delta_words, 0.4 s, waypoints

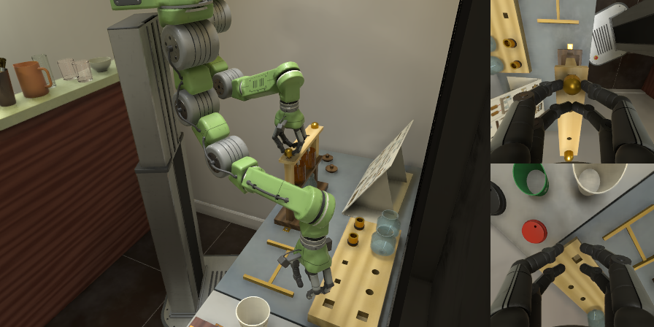R 121 747 633, 0 100 0, -44 0 90, 24, tips 19 -20 146, 18 20 147, -18 20 146, -18 -20 147. L 117 592 1087, 3 100 9, -88 -1 47, 22, tips 19 19 147, 18 -20 147, -18 -6 142, -18 6 142. Base. Camera 878, -3 51 86, 100 6 0

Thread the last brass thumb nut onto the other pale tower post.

R right 0i500500500m500500500r500500500 L down 7 near 1 close 15t500486494i500520492m500505498r500495498 B500500500
